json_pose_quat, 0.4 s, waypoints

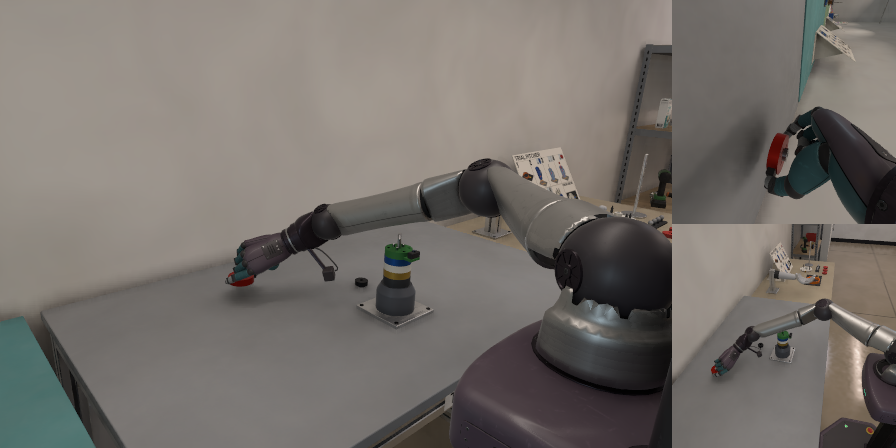R 800 4 47, 78 8 -62, -10 100 0, 40, tips 16 9 124, 15 83 126, 6 43 67, -10 40 60, -21 40 54. Base. Camera -103 546 500, 71 -64 -30, -67 -75 3
{"arm": {"position": [0.800, 0.004, 0.047], "rotation": [0.435, -0.043, 0.899, 0.022], "gripper": 0.040, "thumb": [0.016, 0.009, 0.124], "index": [0.015, 0.083, 0.126], "middle": [0.006, 0.043, 0.067], "ring": [-0.010, 0.040, 0.060], "little": [-0.021, 0.040, 0.054]}, "base": [0.000, 0.000, 0.000]}

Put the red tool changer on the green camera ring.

{"arm": {"position": [0.770, -0.043, 0.101], "rotation": [0.412, 0.226, 0.877, -0.102], "gripper": 0.025, "thumb": [0.016, 0.026, 0.123], "index": [0.016, 0.065, 0.124], "middle": [0.006, 0.043, 0.064], "ring": [-0.010, 0.041, 0.057], "little": [-0.021, 0.041, 0.052]}}
